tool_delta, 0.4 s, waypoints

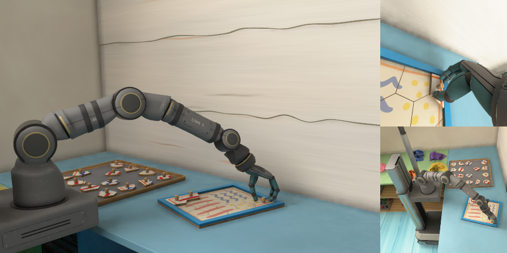R 210 438 1301, 2 100 2, 100 -2 0, 30, tips 12 16 104, 17 59 105, 3 60 105. Base. Camera 1228, -1 16 99, 100 3 0

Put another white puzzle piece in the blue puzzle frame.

R500500489499499500495t502507500i500500500m500499500 B500500500
